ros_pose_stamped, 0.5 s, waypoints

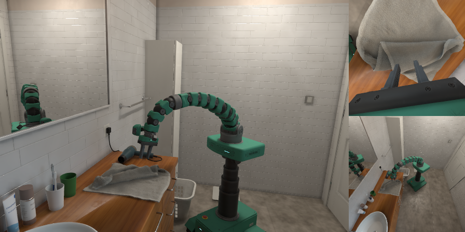R 788 30 300, 25 0 -97, 97 7 25, 36. Camera 1345 1153 799, -55 -81 -20, -83 55 3
pose: {position: {x: 0.7885, y: 0.0303, z: 0.3003}, orientation: {x: 0.675, y: 0.727, z: 0.086, w: 0.092}}
gripper: {position: 0.0362}

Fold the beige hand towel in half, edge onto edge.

pose: {position: {x: 0.7797, y: 0.0492, z: 0.2787}, orientation: {x: 0.449, y: 0.886, z: 0.049, w: 0.104}}
